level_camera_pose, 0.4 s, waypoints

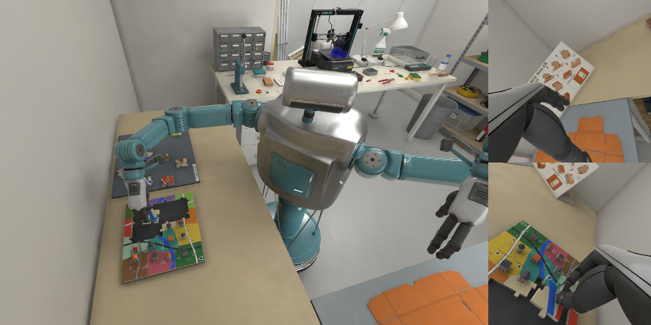R -289 688 469, 2 100 -1, 15 -1 -99, 2, tips 15 34 125, 16 57 126, 7 45 65. L 455 452 291, 0 100 0, 59 0 81, 96, tips 15 12 123, 21 -106 124, 4 -106 125. Base. Camera 1578, 3 68 74, 100 -5 0
R428672367502600499515499401002t500500500i500500500m500500500 L614613323500600500559500581096t500500500i500500500m500500500 B500500500

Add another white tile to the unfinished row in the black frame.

R430682361502600499528499404000t501508498i502492498
